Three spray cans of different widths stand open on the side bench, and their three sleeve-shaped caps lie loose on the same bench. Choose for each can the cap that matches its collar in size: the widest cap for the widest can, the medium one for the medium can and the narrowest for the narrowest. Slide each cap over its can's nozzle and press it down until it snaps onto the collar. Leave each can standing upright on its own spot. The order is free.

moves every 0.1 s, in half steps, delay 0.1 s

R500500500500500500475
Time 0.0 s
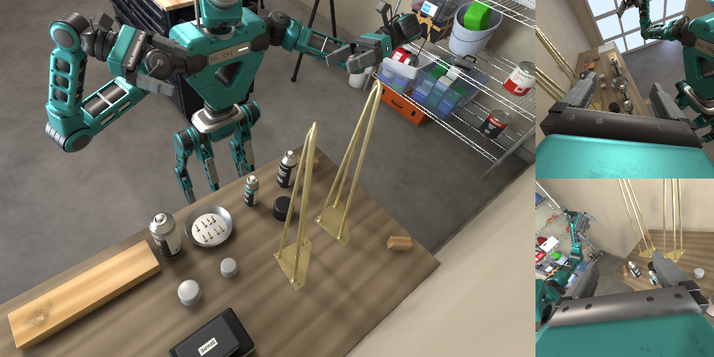C553 R460605399595530493485526405094e380657399 L554616433414527457469540586094e590656505

R504510493501502501500
R510526482500504503500
R517548466500508506500
R522568452501514510500
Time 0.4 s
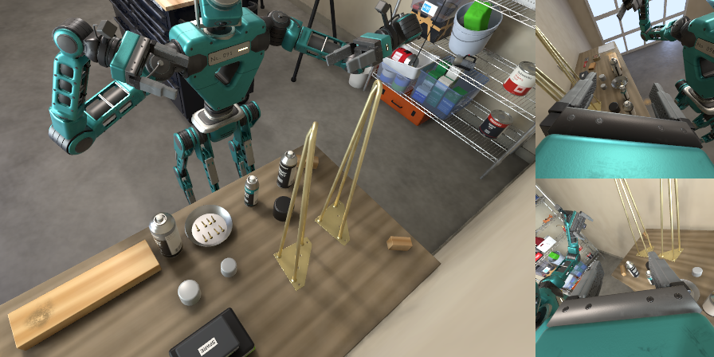C553 R461609396594531491482526405074e382659398 L554616433414527457469540586094e590656505

R525580443502518513500
R526586439503520514500
R528588438504522518500
R528588438504526518500
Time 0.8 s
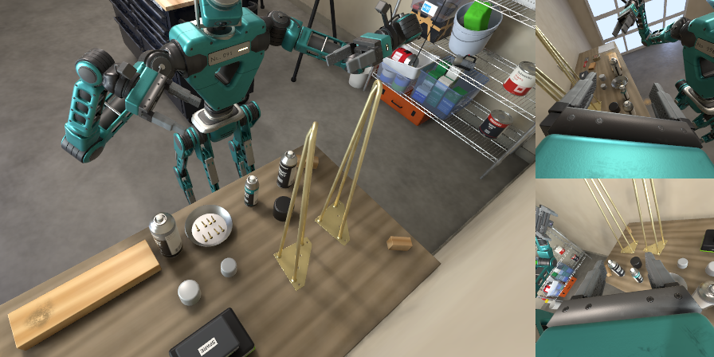C553 R467627384589541479467526409069e384669400 L554616433414527457469540586094e590656505

R525586438503528520500
R525586438503528520500
R525586438503528520500
R525588438504530521500e504486490
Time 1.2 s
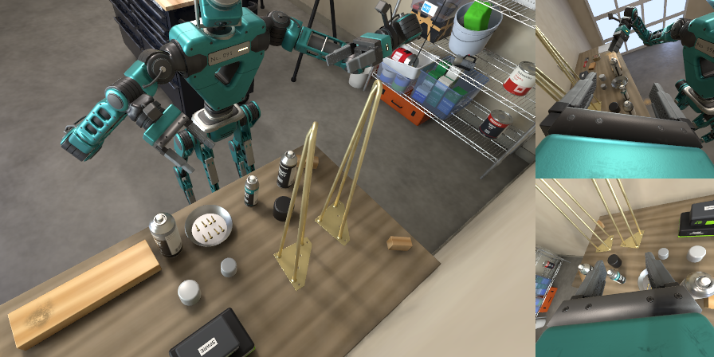C553 R473647370576554463445522419069e382671402 L554616433414527457469540586094e590656505

R524586436504530521500e522494480
R524586436503528520500e537508477
R524586439503528520500
R524584439504528518500
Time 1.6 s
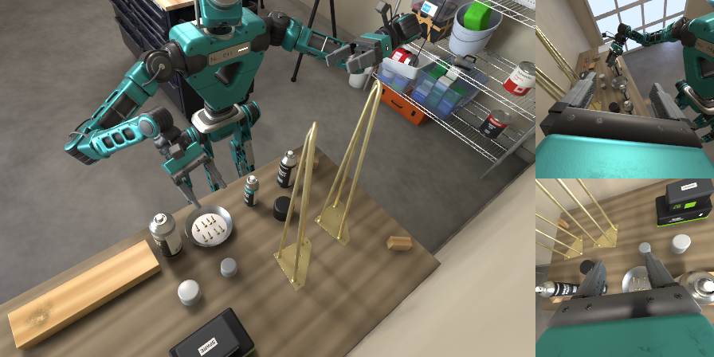C553 R478667356556566451426514434069e386670399 L554616433414527457469540586094e590656505

R524584439503526517500
R524586439503524517500
R524580442503520514500
R525574446503516511500
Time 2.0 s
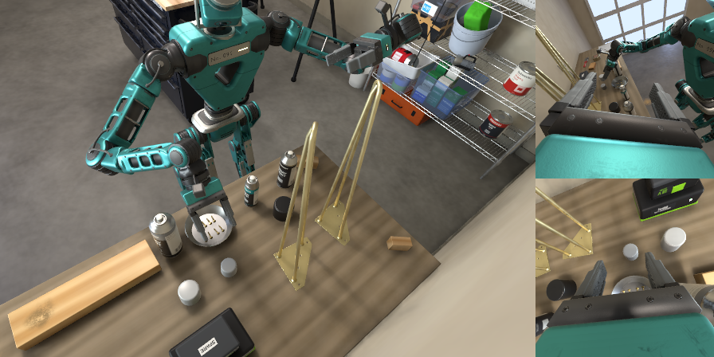C553 R483686342537574444414505449069e399677395 L554616433414527457469540586094e590656505

R520558457500512508500
R511538472499508504500
R506520483
R504508493500502500500
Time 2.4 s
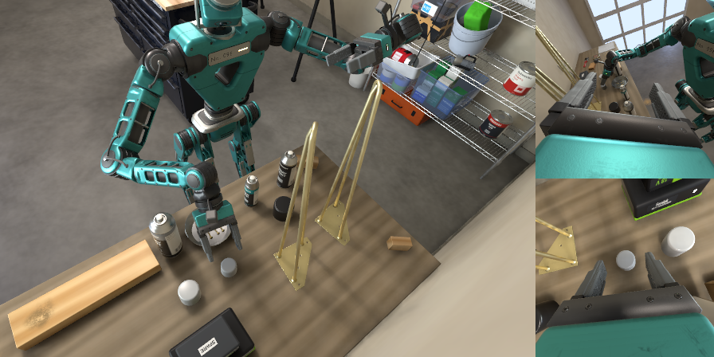C553 R487697334529576442410500456069e408681394 L554616433414527457469540586094e590656505

hold
hold
hold
R504516493
R510536487
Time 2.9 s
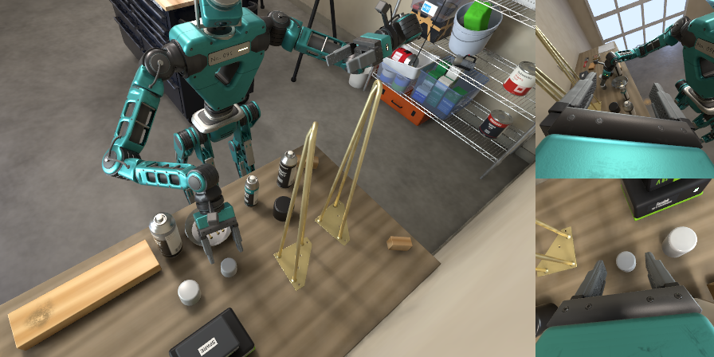C553 R487698334528576442410500456069e409681394 L554616433414527457469540586094e590656505

R510550484
R510554482
R508544486
R506530491500500500460
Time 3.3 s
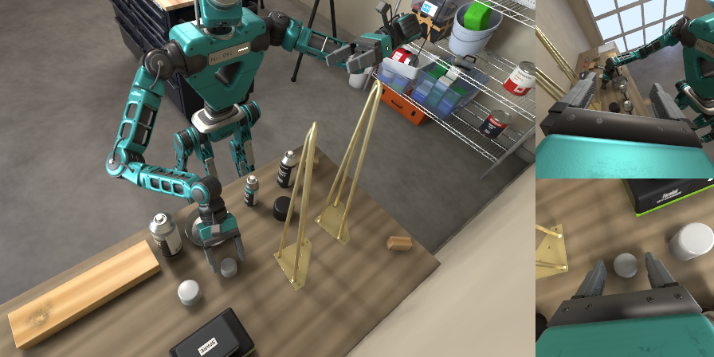C553 R489708330528576442410500456069e411684395 L554616433414527457469540586094e590656505

R501514496500500500460
R500506497500500500460
R501502499500500500460
R501500501500500500460
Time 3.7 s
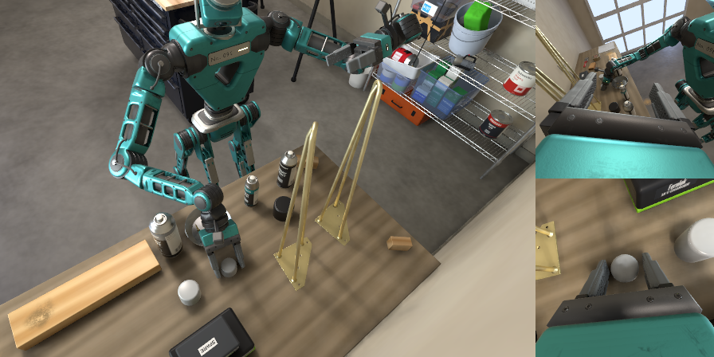C553 R490712329528577442410500456055e412685396 L554616433414527457469540586094e590656505

R500498500500500500460
R499500499500500500490
R499500499500500500490
R500500500500500500490
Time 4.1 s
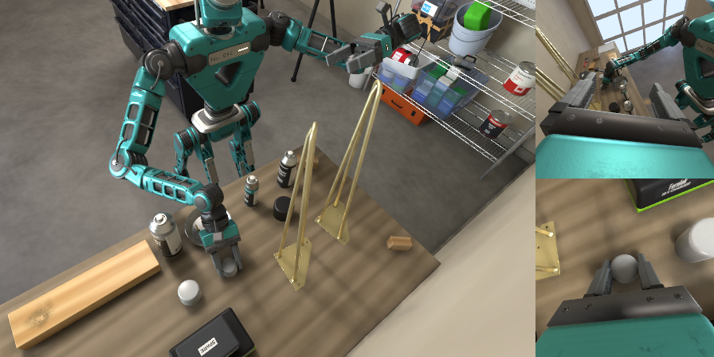C553 R490712329528577442410500456044e412685396 L554616433414527457469540586094e590656505

hold
hold
R499480504
R496458513500498500500
R489440531500494500500
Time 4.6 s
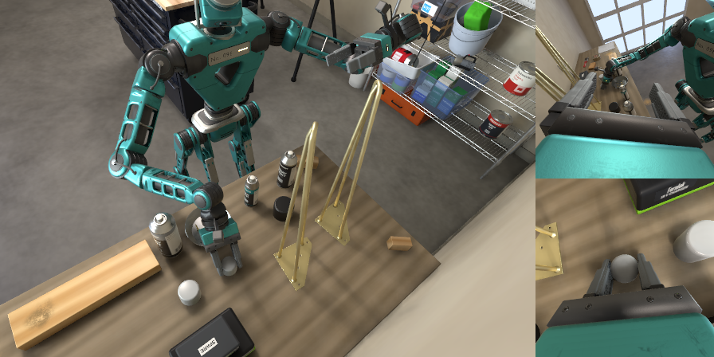C553 R490709329528576442410500456044e412685395 L554616433414527457469540586094e590656505

R483430551500488500500
R479428567501484501500
R476430575501482501500
R475430577500480500500
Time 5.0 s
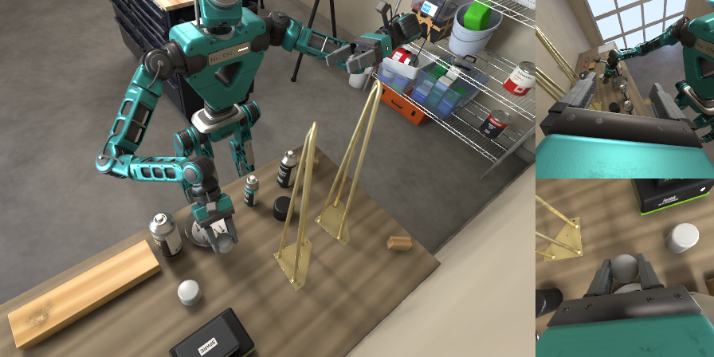C553 R487696339533576444414500449044e405680395 L554616433414527457469540586094e590656505

R476428575500480500500
R479430569501482501500
R482436558503486500500
R486452543503492500500
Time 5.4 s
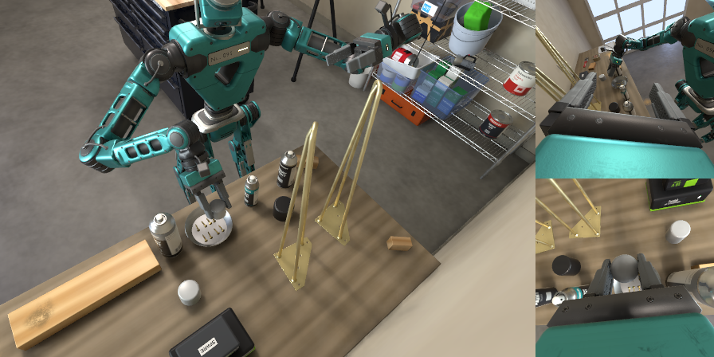C553 R481678357541576450423500436044e396673395 L554616433414527457469540586094e590656505

R493470527500496500500
R497486511500498500500
R499496504
hold
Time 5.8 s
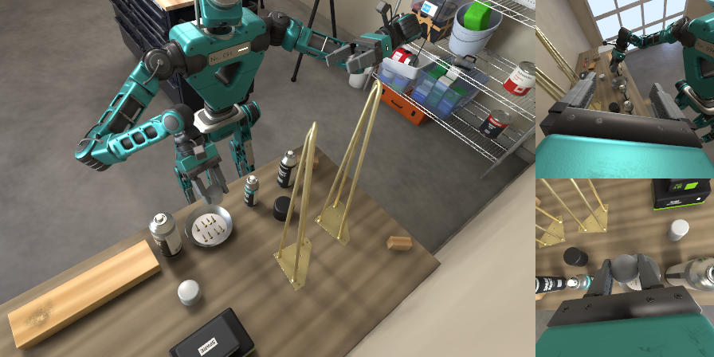C553 R480672363542577452425500434044e395670394 L554616433414527457469540586094e590656505

hold
hold
R513500513
R527500527
R543500542
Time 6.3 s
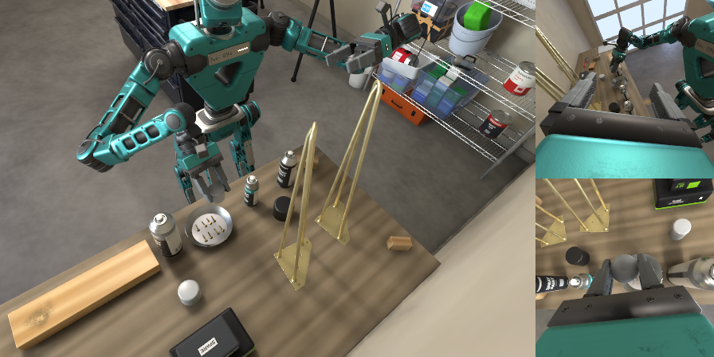C553 R482672365542577452425500434044e396671393 L554616433414527457469540586094e590656505

R556500552e565508480
R561500558e563488476
R560500559e558470473
R557504556e555466476
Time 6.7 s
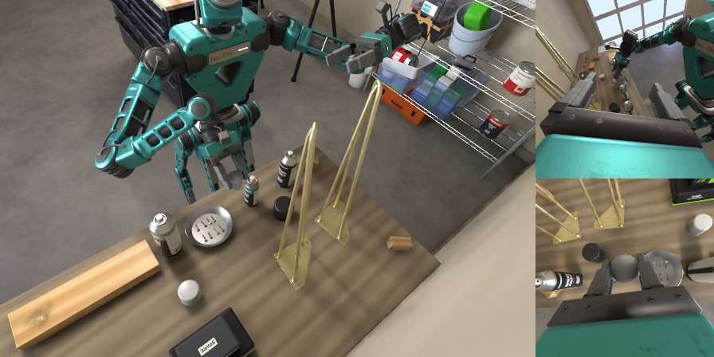C553 R494672376542577451425500434044e409671389 L554616433414527457469540586094e590655505

R550508549e549472481
R536518535e535492493
R521528521
R510536510
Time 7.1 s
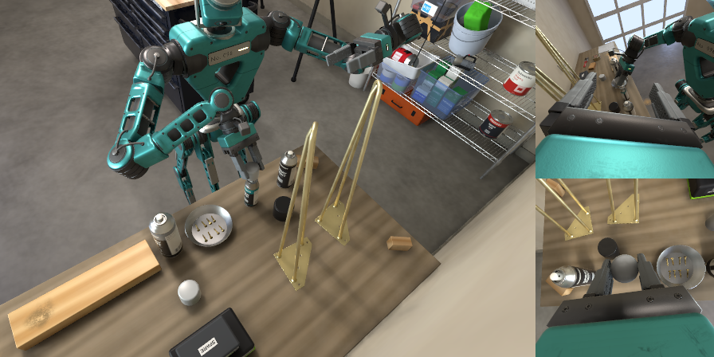C553 R504675385542577452425500434044e420666385 L554616433414527457469540586094e590656505

R503536503
R500532500
R499528501
R499524501
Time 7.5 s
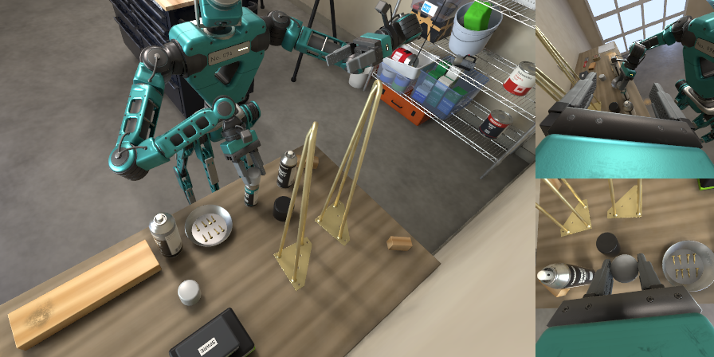C553 R504683386542577452425500434044e419669386 L554616433414527457469540586094e590655505

R499520499
R499518499
R500518500501500501500
R500522500503500503500
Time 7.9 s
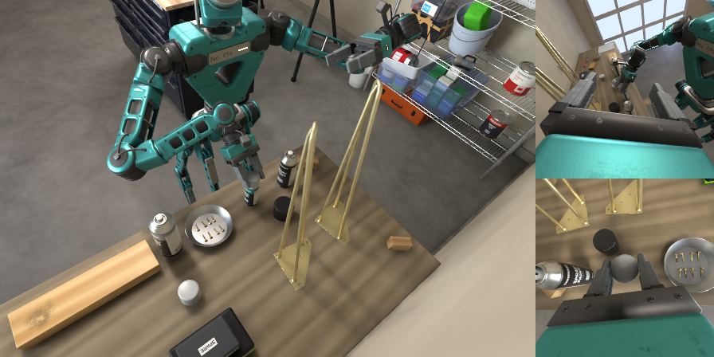C553 R504686386543576452425500434044e417672387 L554616433414527457469540586094e590655505

R500530500504500504500
R500538500506498506500
R501542499507498507500
R501544499
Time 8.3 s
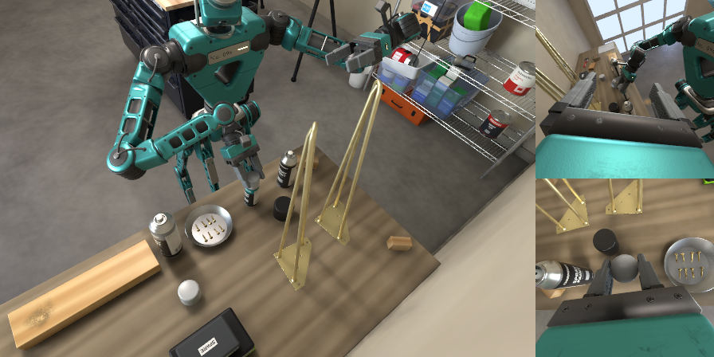C553 R504687386543576451425500434044e417672387 L553616434414527457470540586094e590655505

hold
R501544499507500507500
hold
R501540499
R501528499506500506500
R500514500503500503500
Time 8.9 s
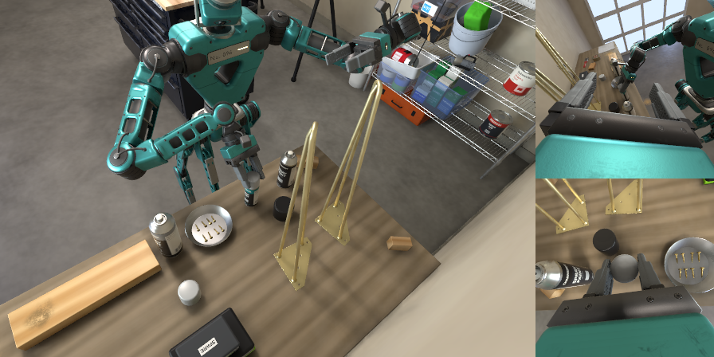C553 R504687386543576451425500434044e417672387 L553616434414527457469540586094e590656505

R500500500
R500488500501500501500
R500484500
R500486500
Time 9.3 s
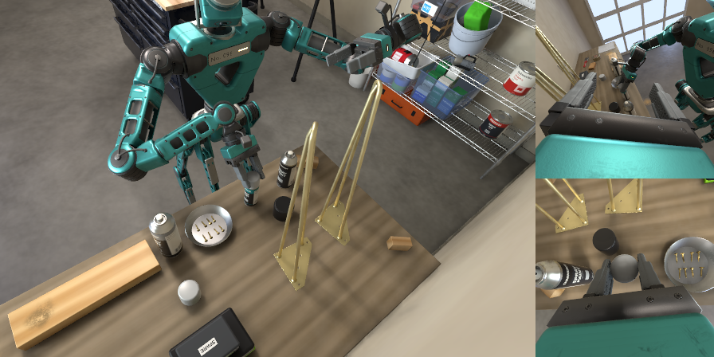C553 R504686386542577452425500434044e418672387 L554616433414527457469540586094e590656505

hold
hold
hold
R500508500
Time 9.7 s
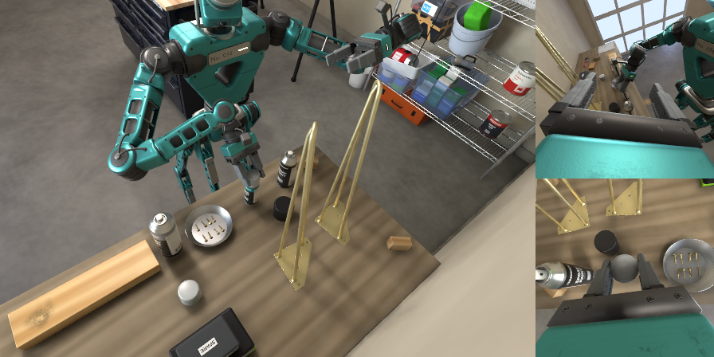C553 R504685386542577452425500434044e418671387 L554616433414527457469540586094e590655505

R500516500
R499512499
R500504500500500500526
hold
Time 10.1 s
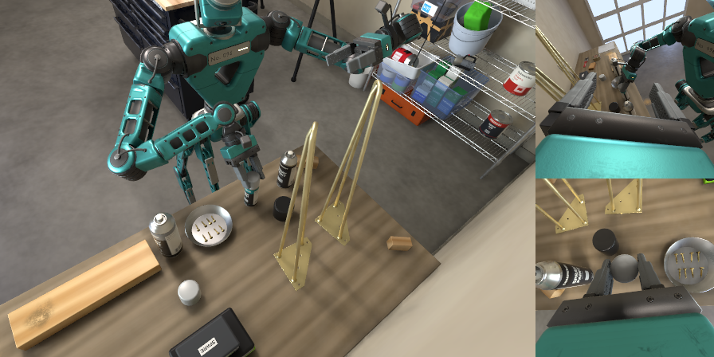C553 R504687386542577452425500434044e417672387 L554616433414527457469540586094e590655505

hold
hold
hold
hold
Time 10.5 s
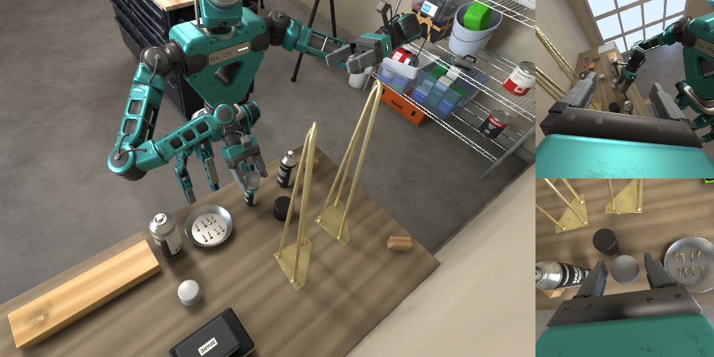C553 R504687386542577452425500434066e418672387 L554616433414527457469540586094e590655505

hold
hold
R503482497500500500519
R507466490500502500500
R520468477506512503500
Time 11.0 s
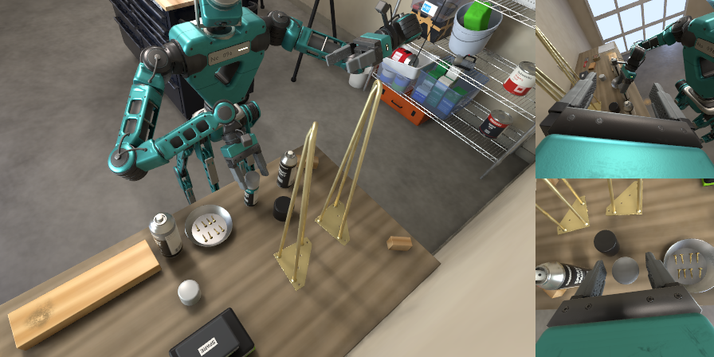C553 R505685386542577452425500434070e418671387 L554616433414527457469540586094e590655505

R531480466511520503500e551474488
R537492463514528506500e552458484
R537502466514532506500e552454487
R535508470514532506500e548456491
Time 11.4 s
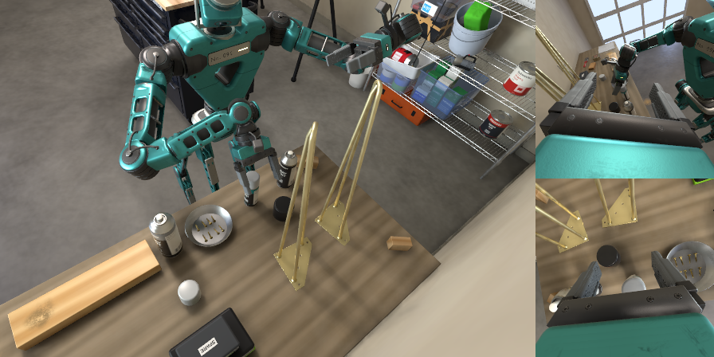C553 R512681378531582452414503448089e428665384 L554616433414527457469540586094e590656505

R534512474517532506500e551466497
R535516481517532506500e552472501
R537522488514532506500e555480507
R537528497514530506500e557488511
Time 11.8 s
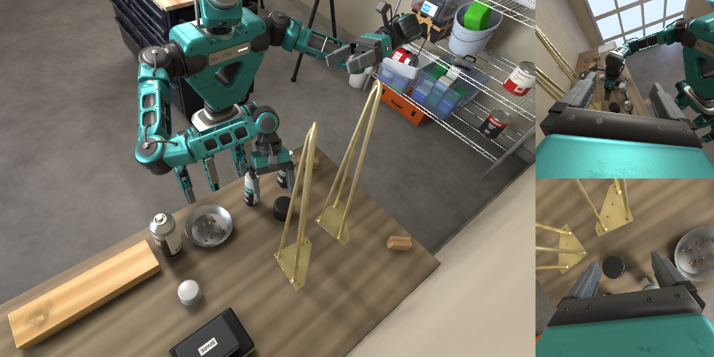C553 R518683374518588457405504469089e440657383 L554616433414527457469540586094e590656505

R535534507516530504500e552488512
R528536517514530506500e545494514
R523536525513526504500e540498514
R514532525509518503500e528504511
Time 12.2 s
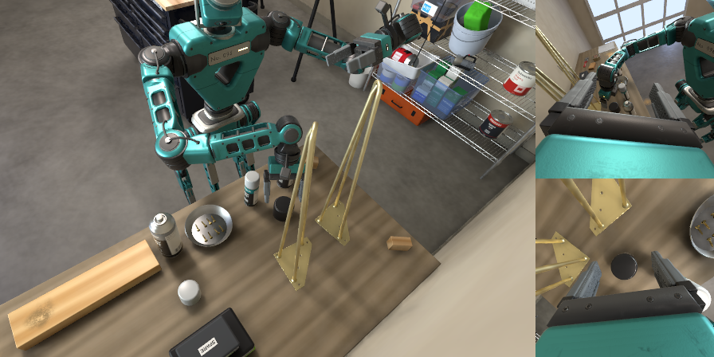C553 R526691375503594466400501495089e452654386 L554616433414527457469540586094e590655505

R507524521504512501500e514498506
R502514513503506500500e504498501
hold
R499500501
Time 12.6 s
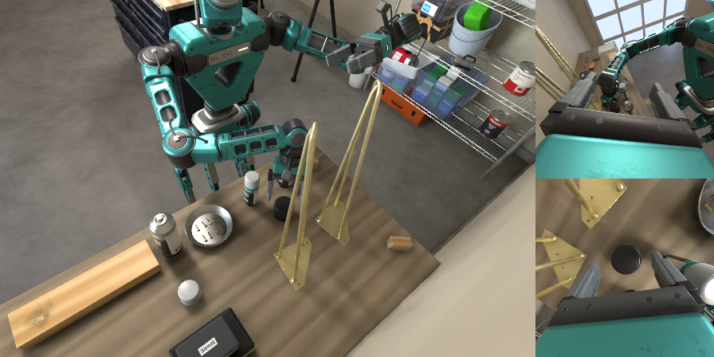C553 R528696379499595469400500503089e456654387 L554616433414527457469540586094e590656505

hold
hold
hold
R500520497
R500542492
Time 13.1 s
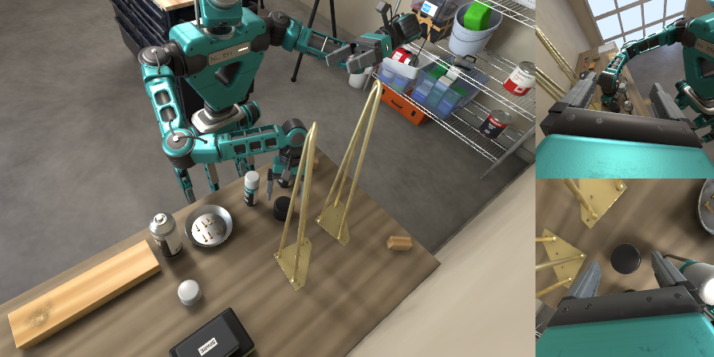C553 R528696379499595469400500503089e456654387 L554616433414527457469540586094e590656505

R500558489
R500562489
R500550494
R500530494500500500460
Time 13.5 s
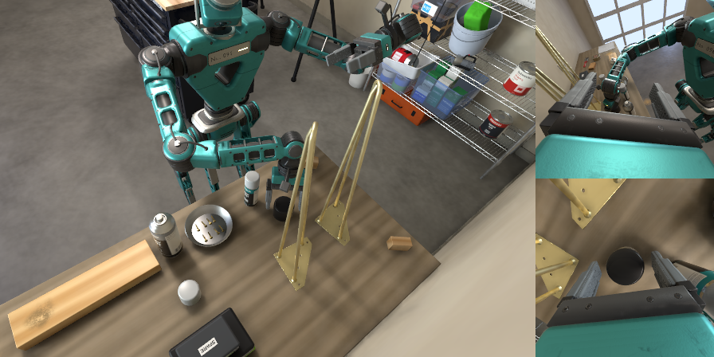C553 R528707377499595469400500503089e455660388 L554616433414527457469540586094e590656505

R500516497500500500460
R500508500500500500460
R500502500500500500460
R500500500500500500460
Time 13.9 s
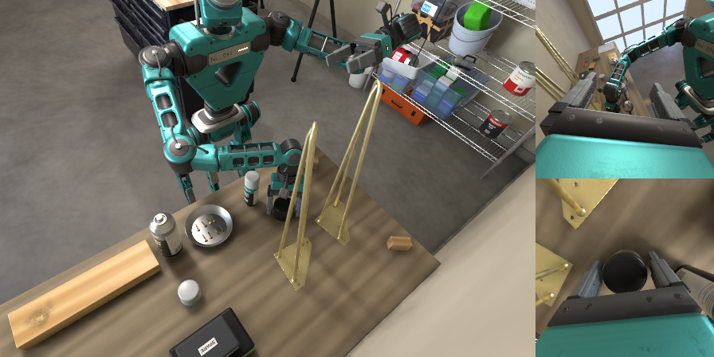C553 R528712377499595469400500503074e455662388 L554616433414527457469540586094e590656505

R500500500500500500460
R500500500500500500490
R500500500500500500490
R500500500500500500490
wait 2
R500480500
